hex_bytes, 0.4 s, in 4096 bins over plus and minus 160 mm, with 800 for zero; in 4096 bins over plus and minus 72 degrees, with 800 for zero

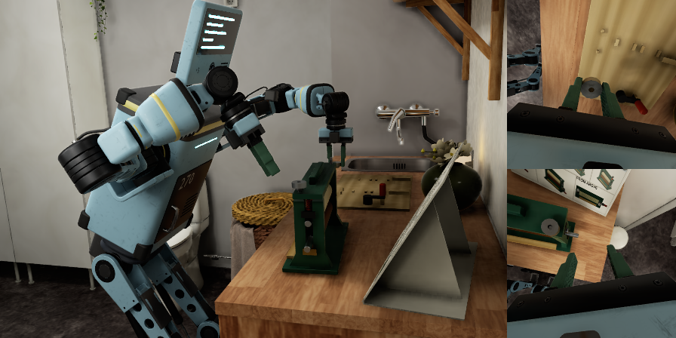R 24 231 1056, 48 87 -14, 14 -23 -96, 52. L 266 364 1711, 0 100 0, 95 0 -31, 32. Base. Camera 1381, -1 21 98, 100 6 0

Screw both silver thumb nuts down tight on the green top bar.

8E675583088876D66886639E87D6167FA7FD7D7BE7800800800
